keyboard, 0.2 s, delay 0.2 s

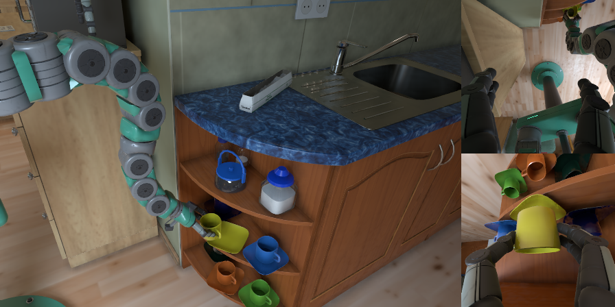R -37 831 811, 65 71 27, -38 0 92, 59, tips 0 -40 145, 12 35 146, -12 38 146. L -365 209 913, 0 100 0, 44 0 -90, 126, tips 0 75 145, 12 -74 147, -12 -74 147. Camera 928, 3 55 84, 100 -5 0

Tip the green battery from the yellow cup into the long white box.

R> a25 r22 s17 q1 x15
